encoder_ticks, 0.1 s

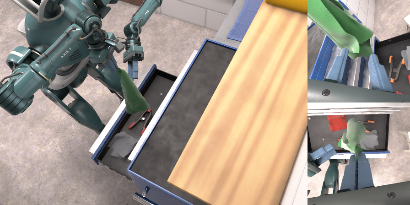R joints 132 32 -92 104 120 -98 61, 379 -99 609, 17 0 -98, 20 -98 4, 2. L joints 64 55 -83 144 25 -36 -8, 352 3 411, 45 -81 -37, -63 1 -77, 34. Torso joints 359. Base. Camera 886 -516 1417, -34 38 -86, 86 49 -12
3553,2413,1003,3228,3417,930,2747,2,2779,2672,1099,3682,2332,1644,1962,34,359,0,0,2048

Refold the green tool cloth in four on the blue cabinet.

3553,2413,1003,3228,3417,930,2746,0,2778,2669,1098,3677,2332,1645,1961,34,359,0,0,2048
